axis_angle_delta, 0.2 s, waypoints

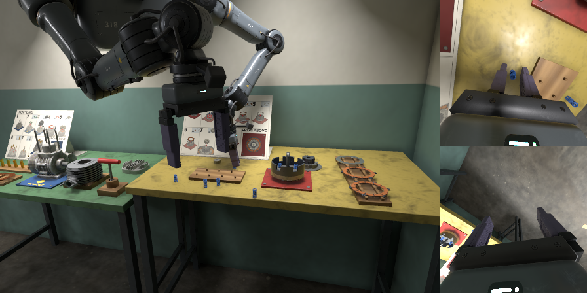R 603 -45 275, 2 3 -100, 15 -99 -3, 94. L 123 332 30, 12 17 -98, 82 -58 0, 30. Base. Camera 1041 -244 431, -84 46 -29, 49 87 -4

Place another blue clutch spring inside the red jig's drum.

right position: 0.0 0.0 0.0
left position: 0.0 0.0 0.0; gripper: 0.0
